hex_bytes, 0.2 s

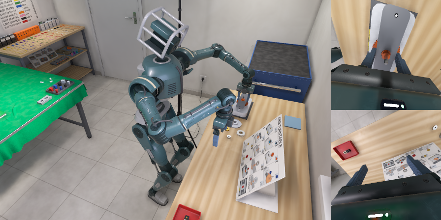R 225 720 728, 0 100 0, 51 0 86, 110. L 531 950 1324, 0 100 1, 88 1 -48, 53. Base. Camera 1037, -2 61 79, 100 3 0

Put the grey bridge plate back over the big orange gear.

8008008008008008000008018008538008008009C9800800800
